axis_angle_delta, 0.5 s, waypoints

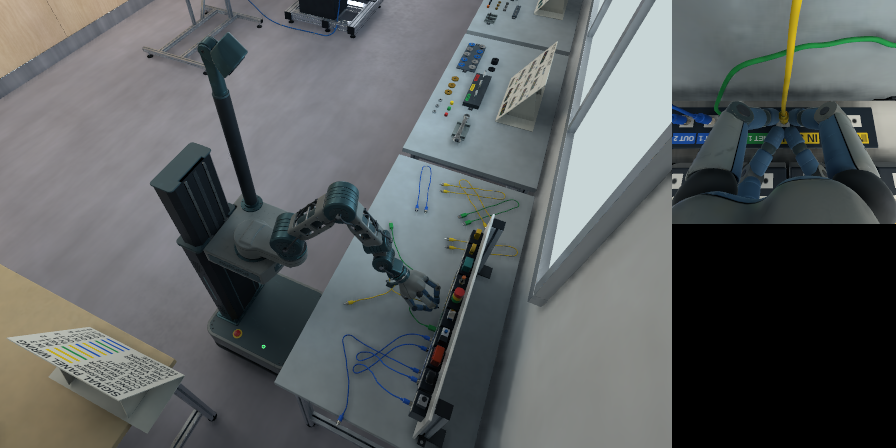R 741 80 76, 78 1 -63, 44 71 55, 14, tips 0 -20 157, 19 0 156, 0 13 154, -12 0 154. Base. Camera 706 -614 1385, -26 53 -81, 90 43 -1

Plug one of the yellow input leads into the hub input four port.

position: 0.6 -0.2 -0.2; rotation: 0.68 -0.72 0.07 0.1; gripper: 0.0; thumb: 0.0 2.2 -1.3; index: -3.2 -0.1 -2.1; middle: 0.0 -2.4 -1.7; ring: 2.4 0.0 -1.8
base: 0.0 0.0 0.0
